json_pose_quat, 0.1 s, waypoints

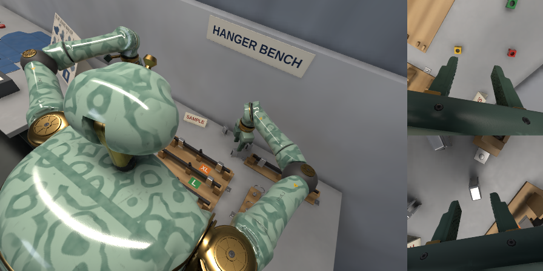R 575 -116 89, 0 0 -100, -76 -65 0, 44. L 463 398 211, 0 0 -100, 91 40 0, 50. Base. Camera 1 -184 751, 59 26 -76, 54 -83 14
{"right": {"position": [0.575, -0.116, 0.089], "rotation": [0.001, -0.908, 0.419, 0.000], "gripper": 0.044}, "left": {"position": [0.463, 0.398, 0.211], "rotation": [0.000, 0.546, 0.838, 0.000], "gripper": 0.050}, "base": [0.000, 0.000, 0.000]}

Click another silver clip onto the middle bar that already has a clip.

{"right": {"position": [0.575, -0.116, 0.041], "rotation": [0.002, -0.910, 0.416, 0.001]}, "left": {"position": [0.464, 0.397, 0.211], "rotation": [-0.002, 0.548, 0.837, -0.003]}, "base": [-0.001, 0.000, 0.000]}
